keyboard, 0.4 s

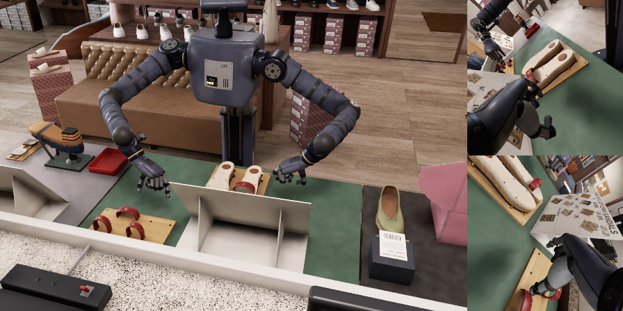R -291 879 1116, -7 97 -24, 96 0 -28, 64, tips 15 -7 124, 15 100 125, 6 44 74, -10 41 66, -21 39 59. L 190 889 1169, 0 100 0, 96 0 -27, 27, tips 17 -18 106, 16 -77 107, 6 -43 74, -10 -40 66, -21 -39 59. Camera 988, -1 55 84, 100 1 0

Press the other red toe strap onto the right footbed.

R> a82 f22 s17 k1 q1 x1
